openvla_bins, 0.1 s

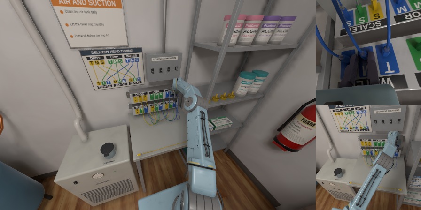R 131 -98 1011, -15 39 91, -96 16 -23, 22. Camera 734, 0 -80 -59

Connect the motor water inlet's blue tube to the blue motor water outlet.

128 126 122 128 128 128 80
